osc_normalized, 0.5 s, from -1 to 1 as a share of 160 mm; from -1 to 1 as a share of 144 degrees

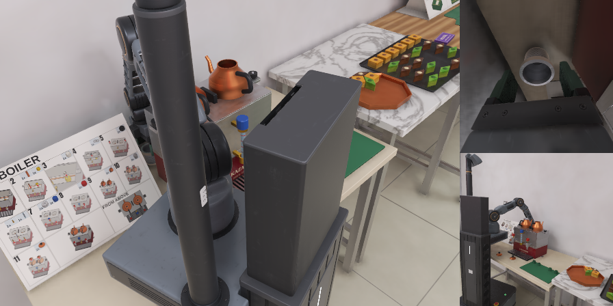R 476 -259 802, 0 0 -100, -96 27 0, 75. Base. Camera -333 462 1604, 43 -64 -63, -85 -53 -5

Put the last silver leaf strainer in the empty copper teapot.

[0.001, -0.004, -0.042, 0.000, 0.000, 0.000, 0.26, 0.000, 0.000, 0.000]
